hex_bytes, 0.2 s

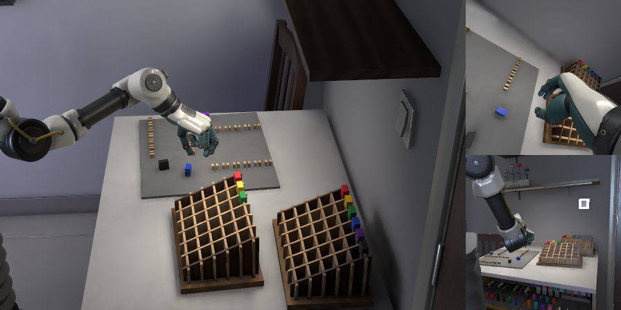R -96 946 1547, 4 100 0, 100 -4 -6, 25, tips 15 27 124, 23 67 126, 6 66 125, -10 40 66, -22 39 59. Base. Camera 1067, -1 53 85, 100 1 0

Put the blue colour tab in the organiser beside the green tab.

9AD6FA8DE8047F9868BD1800800800800800800800800800800800800800800800800800800
